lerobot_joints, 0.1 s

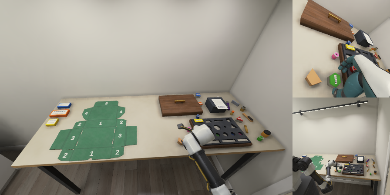R joints -7 24 112 -4 -79 50, 393 -398 54, -1 0 -100, 74 -67 -1, 51, tips 15 14 124, 24 80 126, 7 80 125, -10 40 66, -22 39 59. Torso joints 442. Base. Camera 74 -26 706, 75 -19 -63, -25 -97 0
{"j1.pos": -6.6, "j2.pos": 24.1, "j3.pos": 111.6, "j4.pos": -3.6, "j5.pos": -79.4, "j6.pos": 50.2, "grip.pos": 53, "thumb_x.pos": 14.9, "thumb_y.pos": 13.8, "thumb_z.pos": 124.4, "index_x.pos": 24.2, "index_y.pos": 80.0, "index_z.pos": 125.7, "middle_x.pos": 6.6, "middle_y.pos": 79.7, "middle_z.pos": 125.4, "ring_x.pos": -9.7, "ring_y.pos": 40.1, "ring_z.pos": 65.9, "little_x.pos": -21.6, "little_y.pos": 39.5, "little_z.pos": 59.1, "t1.pos": 441.9, "forward.pos": 0.0, "left.pos": 0.0, "turn_left.pos": 0.0}

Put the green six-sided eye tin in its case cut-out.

{"j1.pos": -6.7, "j2.pos": 23.6, "j3.pos": 110.6, "j4.pos": -4.1, "j5.pos": -78.3, "j6.pos": 50.1, "grip.pos": 53, "thumb_x.pos": 15.1, "thumb_y.pos": 13.6, "thumb_z.pos": 124.4, "index_x.pos": 24.2, "index_y.pos": 80.1, "index_z.pos": 125.7, "middle_x.pos": 6.5, "middle_y.pos": 80.0, "middle_z.pos": 125.3, "ring_x.pos": -9.7, "ring_y.pos": 40.0, "ring_z.pos": 65.9, "little_x.pos": -21.4, "little_y.pos": 39.5, "little_z.pos": 59.2, "t1.pos": 441.9, "forward.pos": 0.0, "left.pos": -0.1, "turn_left.pos": 0.0}
